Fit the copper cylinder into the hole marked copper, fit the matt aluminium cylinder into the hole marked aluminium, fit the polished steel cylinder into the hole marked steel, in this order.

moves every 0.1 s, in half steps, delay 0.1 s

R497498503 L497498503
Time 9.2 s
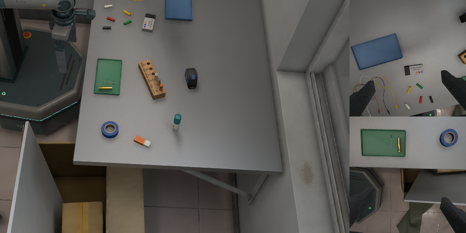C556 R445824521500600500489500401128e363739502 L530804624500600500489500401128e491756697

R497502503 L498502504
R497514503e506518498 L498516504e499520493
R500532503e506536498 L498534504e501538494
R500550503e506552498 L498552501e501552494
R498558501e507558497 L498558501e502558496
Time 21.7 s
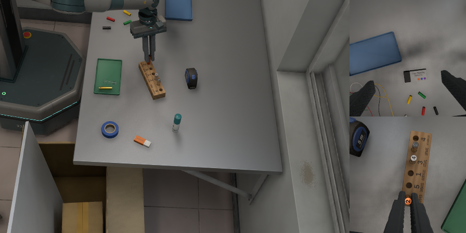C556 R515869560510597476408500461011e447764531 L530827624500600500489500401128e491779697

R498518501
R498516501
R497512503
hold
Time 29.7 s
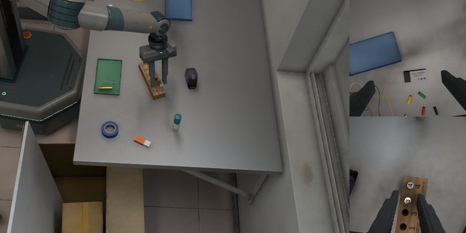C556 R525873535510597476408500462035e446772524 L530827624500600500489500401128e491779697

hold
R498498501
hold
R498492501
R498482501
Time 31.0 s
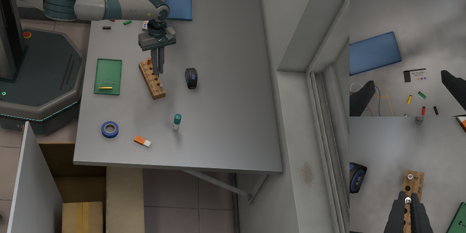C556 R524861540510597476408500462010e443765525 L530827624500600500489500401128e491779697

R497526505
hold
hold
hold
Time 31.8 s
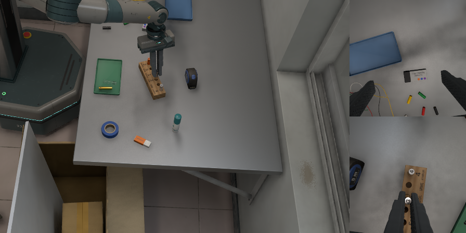C556 R523867541510597476408500462010e444768525 L530827624500600500489500401128e491778697

R500510503
R498514504
R498518501
R498518501
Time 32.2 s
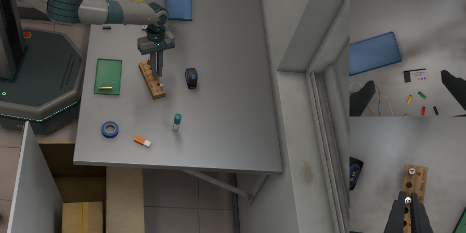C556 R523869541510597476408500462010e445769525 L530827624500600500489500401128e491778697

R498516501
R497512503
hold
hold
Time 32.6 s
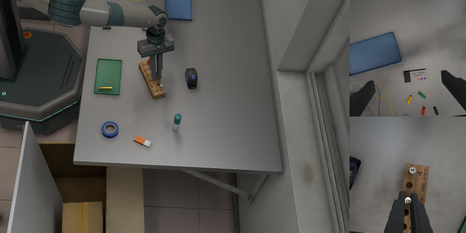C556 R523873541510597476408500462010e446770525 L530827624500600500489500401128e491778697

hold
R500500503500500500525
hold
hold
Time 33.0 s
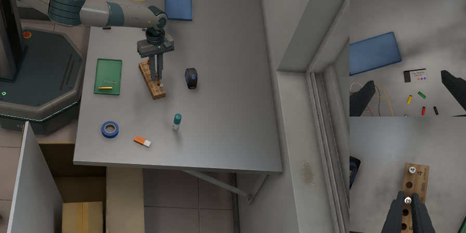C556 R523873541510597476408500462031e446770525 L530827624500600500489500401128e491778697

hold
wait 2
R497482503
R498466501500500500534
R497440503
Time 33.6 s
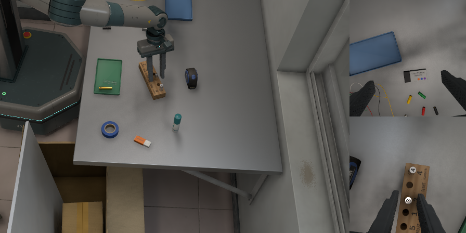C556 R523872541510597476408500461035e446770525 L530827624500600500489500401128e491778697

R497422503
R496410508
R493408513
R493416516e488470510
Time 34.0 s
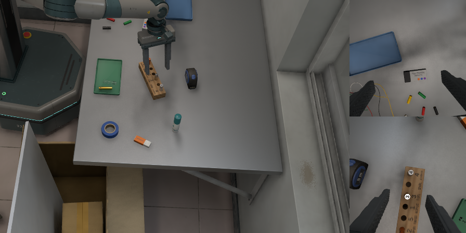C556 R523859542510597476408500461069e443765525 L530827624500600500489500401128e491778697

R491428518e492478509
R493446513
R494460512
R496476508
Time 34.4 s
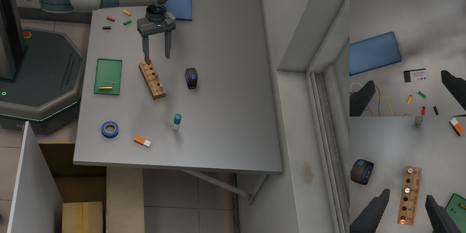C556 R522847544510597476408500461069e440759526 L530827624500600500489500401128e491779697

hold
hold
hold
hold
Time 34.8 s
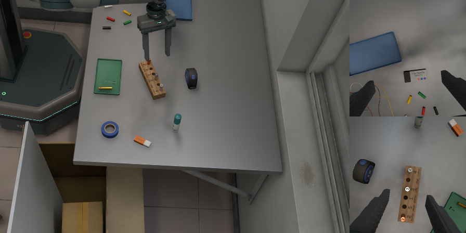C556 R522845545510597476408500461069e439758527 L530827624500600500489500401128e491779697

hold
hold
hold
hold
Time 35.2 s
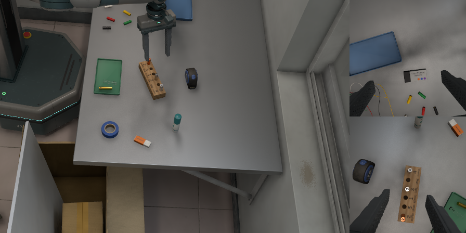C556 R522845545510597476408500462069e439758527 L530827624500600500489500401128e491779697

hold
hold
hold
hold
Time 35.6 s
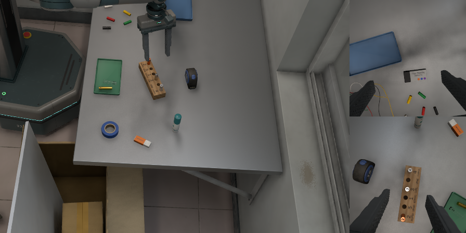C556 R522845545510597476408500462069e439758527 L530827624500600500489500401128e491779697

done
